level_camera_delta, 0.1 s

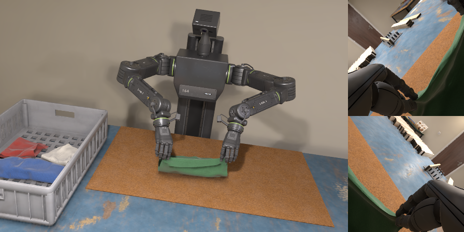R 42 713 1179, 2 99 -11, 27 -11 -96, 0, tips 13 33 105, 20 43 106, 3 40 106, -11 38 103, -24 40 92. L 273 714 1198, -4 99 -10, 33 11 94, 0, tips 14 -32 105, 23 -41 105, 3 -39 106, -11 -38 102, -23 -39 92. Base. Camera 807, 4 41 91, 99 -10 0

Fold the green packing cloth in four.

R499505519499500499500t501519492i497489495m501494497r500500500l500501500 L499505518499500500500t500481493i494510495m501505497r500499500l500500500
